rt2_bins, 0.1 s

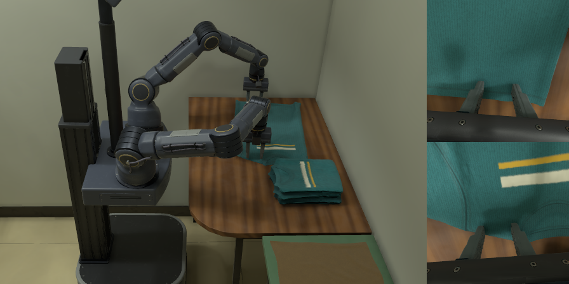R 507 -19 22, 0 0 -100, 100 -9 0, 43. L 544 397 20, 0 4 -100, -100 8 0, 45. Base. Camera 267 -1585 1163, 4 82 -57, 100 -3 3

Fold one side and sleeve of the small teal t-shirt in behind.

0 128 128 127 128 128 128 156 128 128 127 128 128 128 152 128 128 128
